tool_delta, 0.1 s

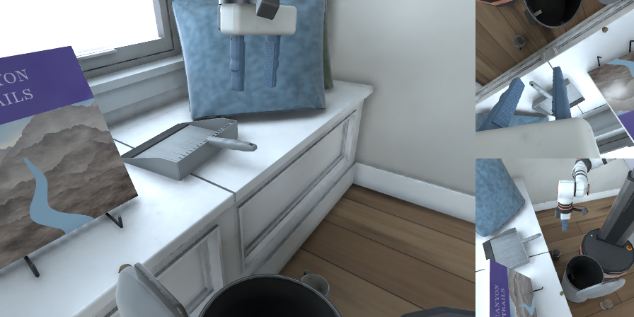R -3 148 502, -7 99 -13, -78 -13 -61, 60. Camera 925, -3 50 87, 100 5 0

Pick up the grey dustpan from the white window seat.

R452480485503487487500
